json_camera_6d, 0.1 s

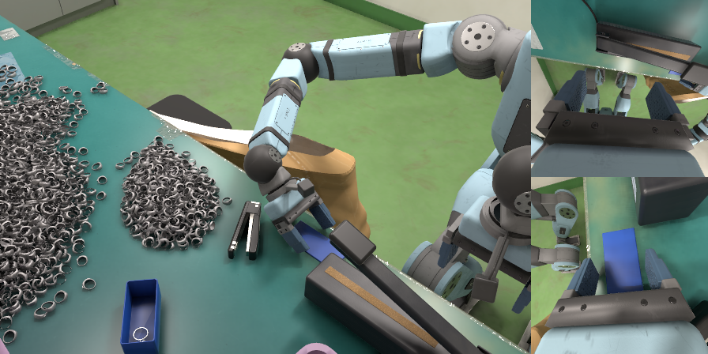R 96 114 1070, 59 81 5, -67 52 -54, 74. L 289 129 702, 0 72 69, -74 -47 48, 94. Camera 851, 0 -72 -69
{"right": {"position": [0.096, 0.114, 1.070], "rotation": [0.457, -0.282, -0.844, -0.669, 0.516, -0.535], "gripper": 0.074}, "left": {"position": [0.289, 0.129, 0.702], "rotation": [-0.671, 0.514, -0.534, -0.741, -0.466, 0.483], "gripper": 0.094}}

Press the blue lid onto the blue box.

{"right": {"position": [0.096, 0.118, 1.074], "rotation": [0.458, -0.281, -0.843, -0.669, 0.515, -0.535], "gripper": 0.074}, "left": {"position": [0.288, 0.128, 0.702], "rotation": [-0.671, 0.515, -0.534, -0.741, -0.466, 0.483], "gripper": 0.094}}
